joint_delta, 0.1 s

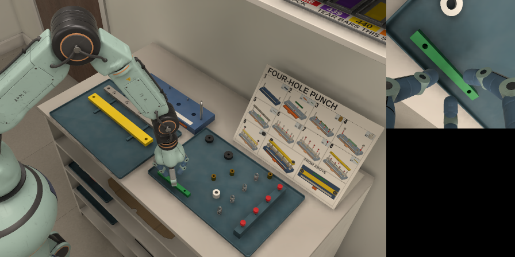R joints 30 42 110 -1 22 38, 407 -254 56, 2 -6 -100, 39 -92 7, 34, tips 0 -25 147, 22 13 147, -22 13 147. Torso joints 319. Base. Camera -118 -868 1125, 49 48 -73, 70 -71 0

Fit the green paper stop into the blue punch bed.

R502499503513494396499t500500500i500500500m500500500
